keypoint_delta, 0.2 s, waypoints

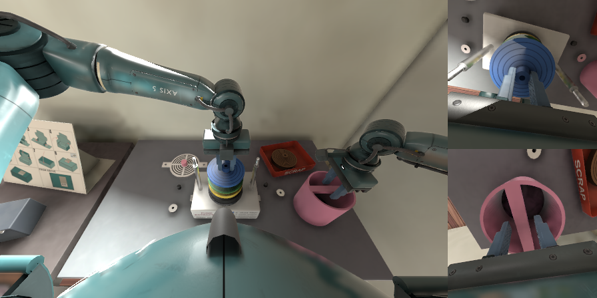R 333 417 235, 0 100 -1, 0 1 100, 41. L 6 349 270, 0 100 0, 100 0 0, 24. Base. Head 0 46. Camera 557, 0 72 70, 100 0 0

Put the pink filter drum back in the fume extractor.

R500500500500500540500500460 L500504500476500500524500500 B500500500
